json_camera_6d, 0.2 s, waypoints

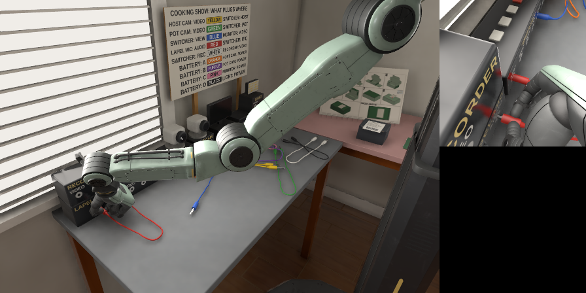R -366 209 881, -57 72 39, 57 1 82, 0, tips 21 42 128, 25 68 131, 8 54 75, -14 52 68. Base. Camera 635, 1 -88 -48
{"arm": {"position": [-0.366, 0.209, 0.881], "rotation": [-0.591, -0.691, 0.417, 0.568, 0.011, 0.823], "gripper": 0.000, "thumb": [0.021, 0.042, 0.128], "index": [0.025, 0.068, 0.131], "middle": [0.008, 0.054, 0.075], "ring": [-0.014, 0.052, 0.068]}, "base": [0.000, 0.000, 0.000]}

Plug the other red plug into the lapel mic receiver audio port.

{"arm": {"position": [-0.375, 0.204, 0.887], "rotation": [-0.591, -0.691, 0.415, 0.565, 0.012, 0.825], "gripper": 0.000, "thumb": [0.026, 0.063, 0.116], "index": [0.029, 0.047, 0.117], "middle": [0.008, 0.054, 0.075], "ring": [-0.014, 0.052, 0.068]}, "base": [0.000, 0.000, -0.001]}
